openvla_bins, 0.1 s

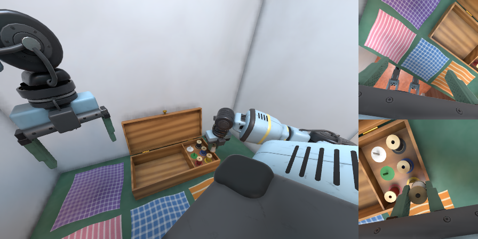R 179 145 634, -3 71 70, 98 -13 17, 29. L -223 67 284, 0 84 55, 74 -37 56, 110. Base. Head -42 33. Camera 616, 0 -84 -55

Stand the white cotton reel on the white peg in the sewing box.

121 126 131 128 126 127 56 128 128 128 128 128 128 255 128 128 128 128 128
